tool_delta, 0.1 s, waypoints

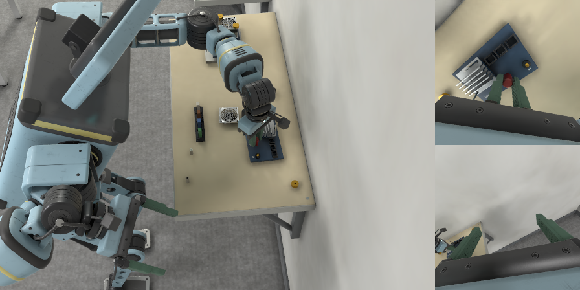R -129 930 422, 86 51 -9, -18 13 -98, 110. L 80 1236 885, 0 100 0, -70 0 -71, 19. Base. Camera 1272, -2 82 57, 100 3 0

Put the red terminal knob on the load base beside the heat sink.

R500500499500500500500 L500500502500500550481 B500500500
